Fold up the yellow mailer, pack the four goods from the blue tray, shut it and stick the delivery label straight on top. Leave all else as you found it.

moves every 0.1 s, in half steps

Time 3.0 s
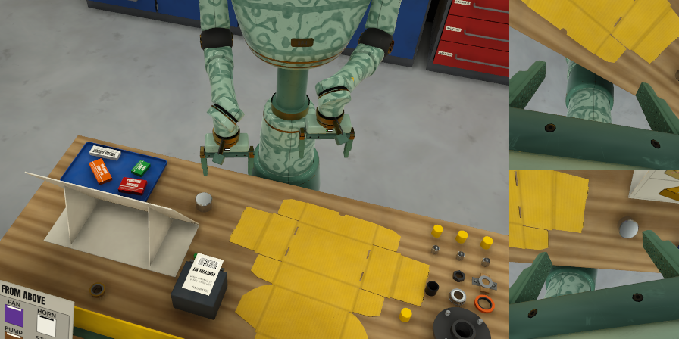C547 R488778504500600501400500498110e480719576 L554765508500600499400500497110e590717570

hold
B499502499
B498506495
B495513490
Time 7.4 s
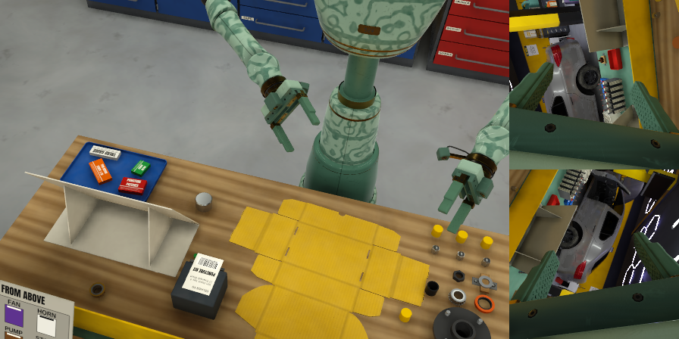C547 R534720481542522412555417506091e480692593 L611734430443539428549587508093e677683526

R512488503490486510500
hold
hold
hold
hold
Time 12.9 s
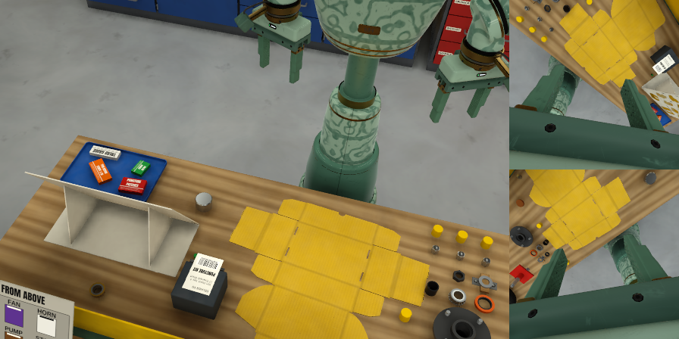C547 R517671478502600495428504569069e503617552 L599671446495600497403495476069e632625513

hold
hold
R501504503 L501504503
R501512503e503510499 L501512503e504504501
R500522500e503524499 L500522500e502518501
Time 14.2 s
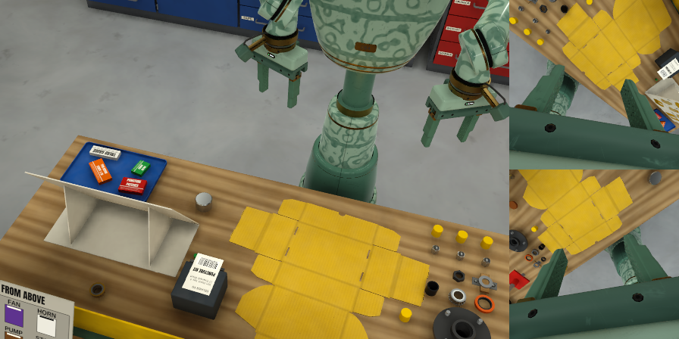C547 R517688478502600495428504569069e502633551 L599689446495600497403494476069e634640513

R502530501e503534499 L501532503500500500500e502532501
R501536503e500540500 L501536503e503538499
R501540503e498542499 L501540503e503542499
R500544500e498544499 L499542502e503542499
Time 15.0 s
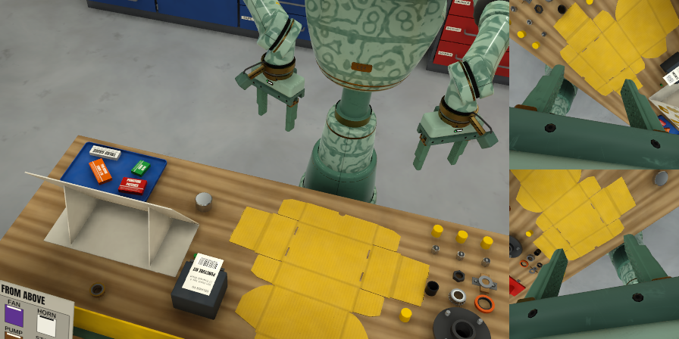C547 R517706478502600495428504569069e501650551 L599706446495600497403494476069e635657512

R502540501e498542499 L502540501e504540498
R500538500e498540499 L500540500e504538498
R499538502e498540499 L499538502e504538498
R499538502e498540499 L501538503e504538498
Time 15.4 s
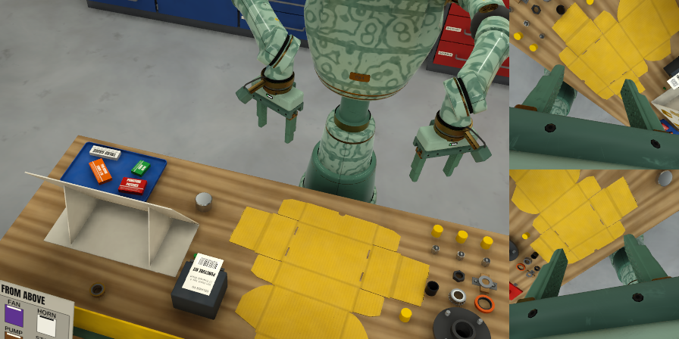C547 R517715478502600495428504569069e501659551 L599715446495600497403494476069e635666512

R501544503e498544499 L502542501e507542497
R502546501e497546498 L502546501e508544496
R500544500e497544498 L500544500e508542496
R500538500e497540498 L499538502e505538496
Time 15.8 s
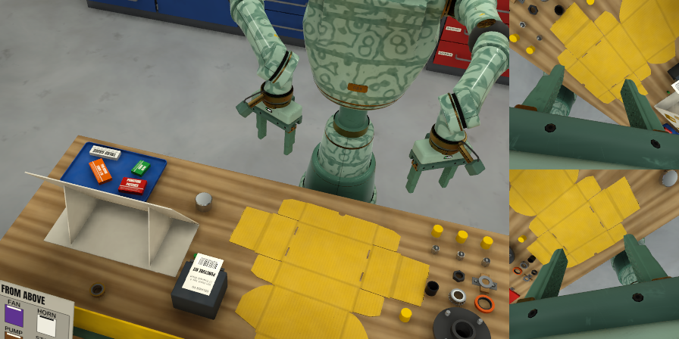C547 R517724478502600495428504569069e500669551 L599724446495600497403494476069e637675511

R501538503e496540499 L499538502e507538497
R501538503e496542499 L501538503e508538496
R502530501e498538499 L502530501e507534497
R502520501e498526499 L502522501e504526498
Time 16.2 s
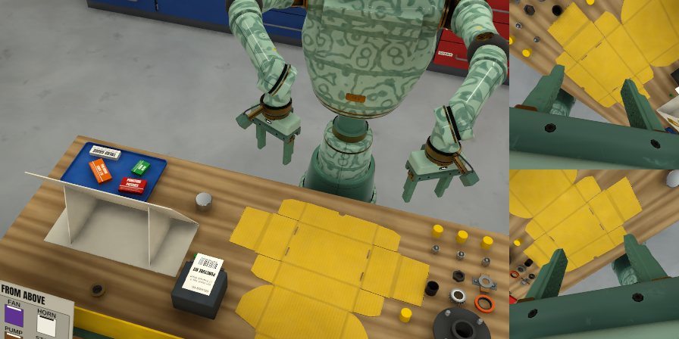C547 R517732478502600495428504569069e499677551 L599732446495600497403494476069e638683510

R501510503e498512499 L501510503e504512498
hold
hold
hold
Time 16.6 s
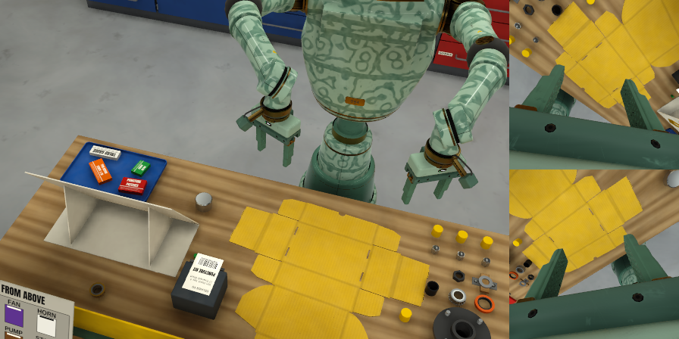C547 R517733478502600495428504569069e499679551 L599733446495600497403494476069e639684510

hold
R500500500
L500502500
R502506501 L500506500
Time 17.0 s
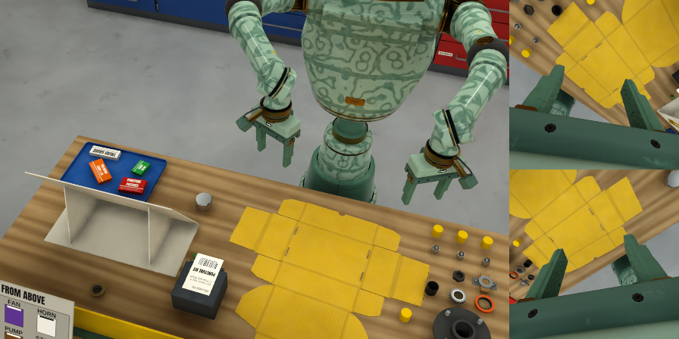C547 R517734478502600495428504569069e499679551 L599734446495600497403494476069e639684510

R502518501e498518499 L499516502e504516498
R500528500e497530498 L500526500e508526496
R500536500e494536498 L502536501e508534496
R500540500e494540498 L500542500e509536494
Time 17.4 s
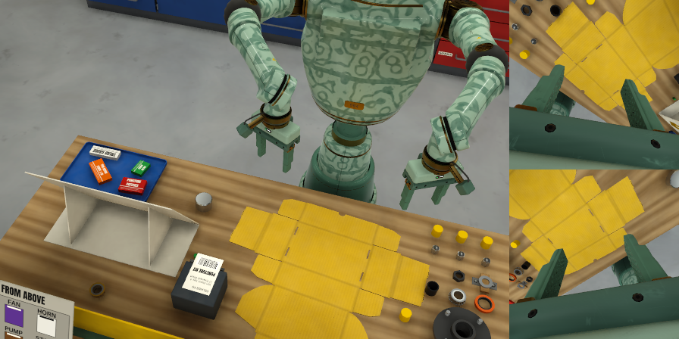C547 R517739478502600495428504569069e498684550 L599739446495600497403494476069e640689509

R499550502e492548497 L502550501e510544492
R499554502e491548496 L502552501e513546492
R500550500e491546496 L500552500e511546491
R500544500e493544496 L500546500e510542492
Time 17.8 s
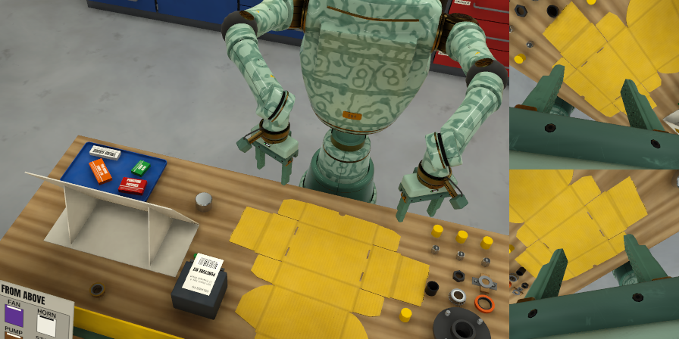C547 R517751478502600495428504569069e496694550 L599751446495600497403495476069e642699508

R501544503501500498500e491544496 L501544503e510542492
R501544503e491544496 L501544503e510542492
R500544500e491544496 L500544500e508542491
R500544500e492544494 L500544500e508542491
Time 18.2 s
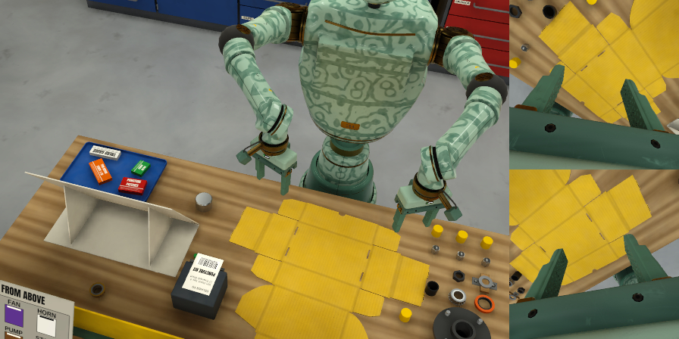C547 R517761478502600496428504569069e494704549 L599761446495600497403495476069e645708506

R500548500e489546495 L499546502e511542491
R501548503e489546495 L501548503e512544489
R499544502e489544495 L502546501e511544491
R502542501e489544495 L502542501e510542490
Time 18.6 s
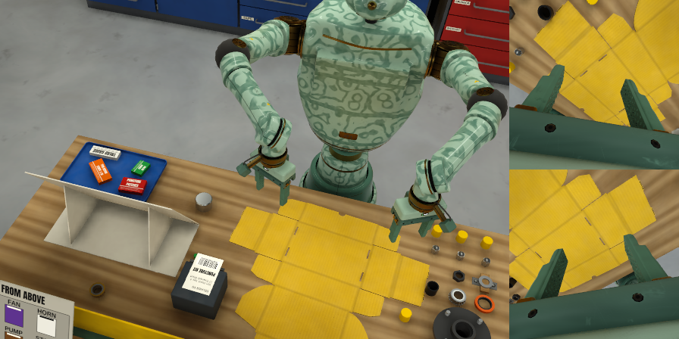C547 R517771477502600496428504569069e492714548 L599771446495600497403494476069e647718504

R502544501e490544493 L502542501e510542490
R500544500e489544495 L502544501e510542490
R499548502e487546494 L501548503e511544488
R499544502e487544494 L499544502e511544488
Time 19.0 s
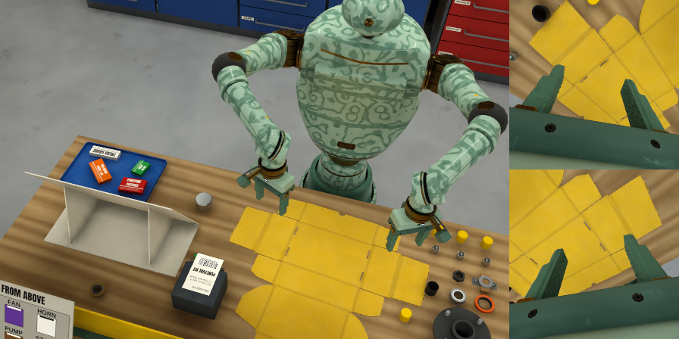C547 R517781477502600496428504569069e489724547 L599781446495600497403494476069e650727501

R501544503e487544494 L499544502e511544488
R502542501e487544494 L501540503e511542488
R502542501e487544494 L502542501e511542488
R501538503e487542494 L502538501e511540488
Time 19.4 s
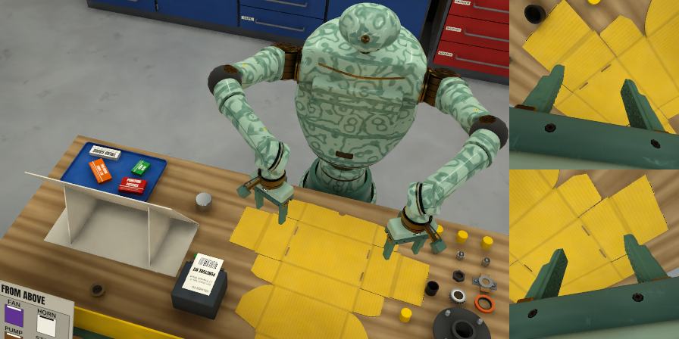C547 R517791477502600496428504569069e486733546 L599791446495600497403494476069e653736499

R501532503e486540495 L501534503e511538488
R501522503e489532495 L501522503e510528490
R501514503e494518498 L501512503e506518495
R501504503499500502500e497506501
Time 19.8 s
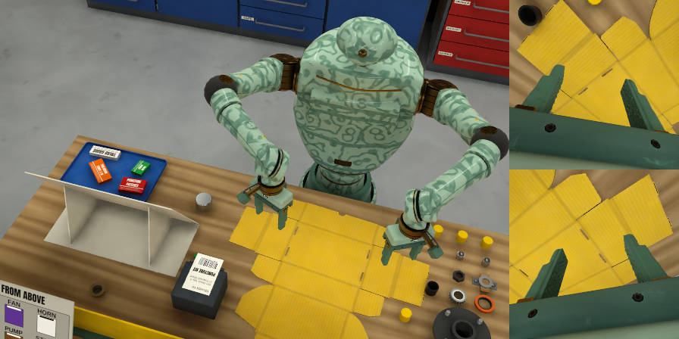C547 R517796478502600496428505569069e483740545 L599796446495600497403494476069e655742497

hold
R502500501
L501502503
hold
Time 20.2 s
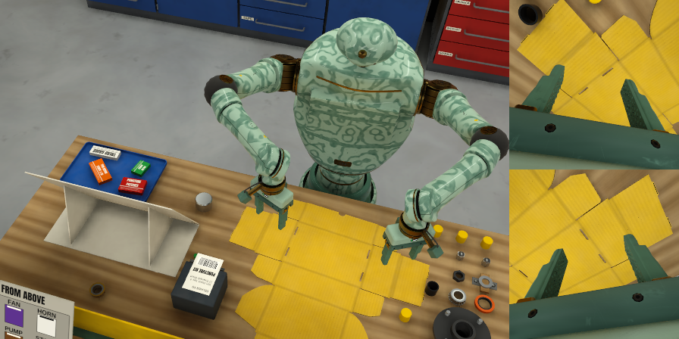C547 R517796478501600496428504569069e483740545 L599796446495600497403494476069e655742497

R499502502500500500495 L500502500500500500495
R493520496498500499500 L496520492499504502500
R487544487496500499492 L491544482496510502491
R481568478493502500500 L484566470495514504500
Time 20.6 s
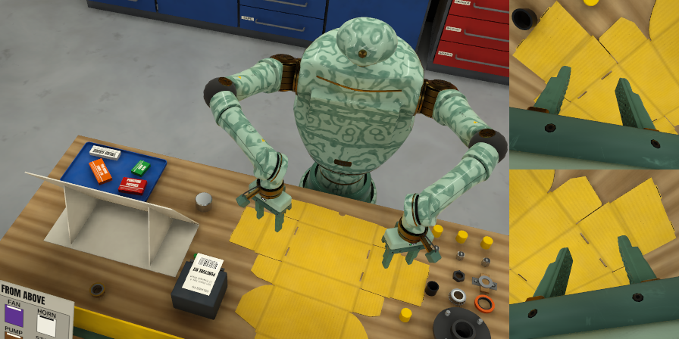C547 R516799477502600495428505569056e482743544 L599799445494600496403493479055e654745496

R477578473491502499491 L482576466494516505491
R477584473489500498500 L480580465493518507500
R476582474489500498493 L480580465491518506494
R478578475491502499500 L483578469492516504500
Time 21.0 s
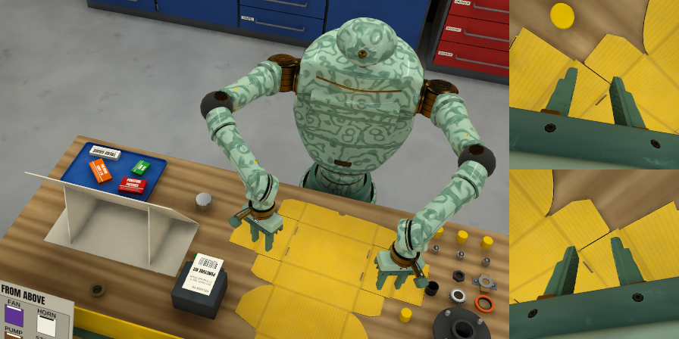C547 R511819470503599488428511569040e480754543 L594818436489599493401489493040e649756493

R482570480493502500500 L486568474495512504500
R491558489 L490554483495508504500
R496544495496500499500 L495544494
R498534499 L500536500
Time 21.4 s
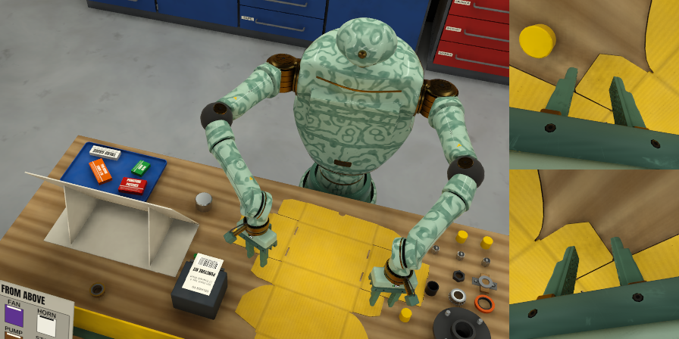C547 R508832467503599484429513569040e480762541 L592831432487599491401487500040e645765492

R499532502 L502530501
R501522503 L500520500
hold
hold
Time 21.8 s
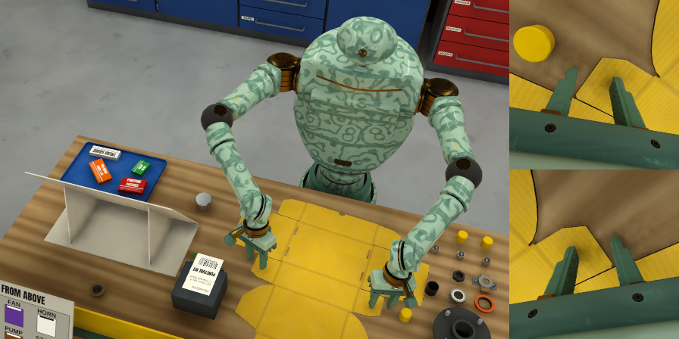C547 R508835467503599483429514569040e480763541 L592833432487599490401487500040e644767492

R508512498 L494512505502502501500
R515510496 L487512508
R522510493 L480510511
R526508494 L475508515502502504500
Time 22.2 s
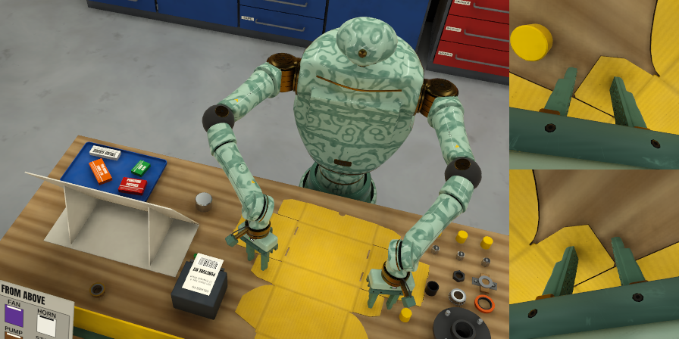C547 R509835467501599484429512569042e481763540 L591833433488599489401488501042e644766492

R521508495 L479508513502502504500
hold
R514498497 L488500507
R514488497 L487490508
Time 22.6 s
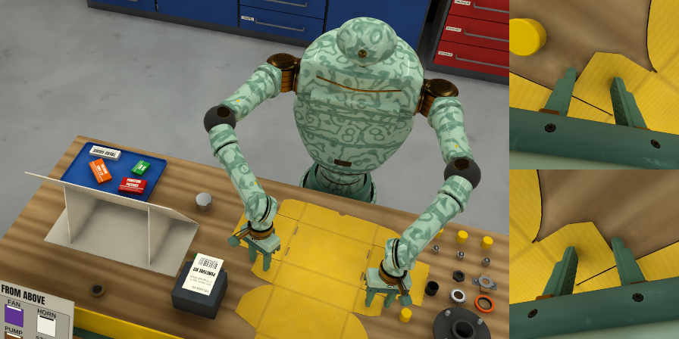C547 R510835467501599485429511569042e482763540 L590834433489599490401489502042e644766492

R515478496 L487478508
R517470497 L484470509
R519470496 L480470511
R523470494 L478470511
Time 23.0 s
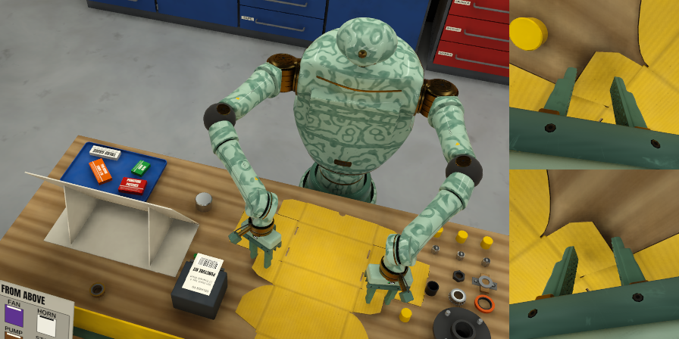C547 R511830466501599484429512569042e482760540 L589828434489599489401489501042e644763492

R528468490 L471470514
R535468488 L464470517
R546468483499500494500 L454470522
R558472479498500492500 L444474525504500508500
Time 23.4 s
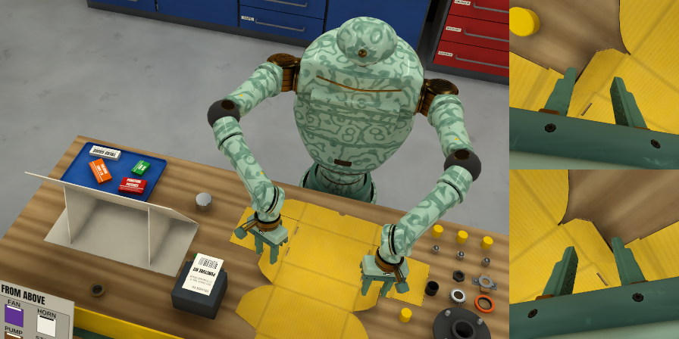C547 R516821464501599484429512569042e486756538 L584820436489599489401489502042e641758493

R568484474493498481500 L431486530509502518500
R575498471487496472500 L424500533514504529500
R575522471486494467500 L424524533516504533500
R567542473488496468500 L435544528516504533500
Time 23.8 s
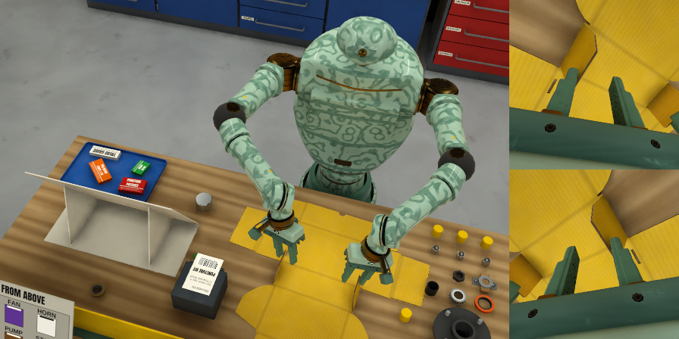C547 R531816459518596477430529565039e489758535 L570815442472596496404472503038e637760493

R544560482492498473500 L459560518514502526500
R526556486490496479500 L473550508509502523500
R511538498491498484500 L489538509504502515500
R505532503 L498534506502502508500
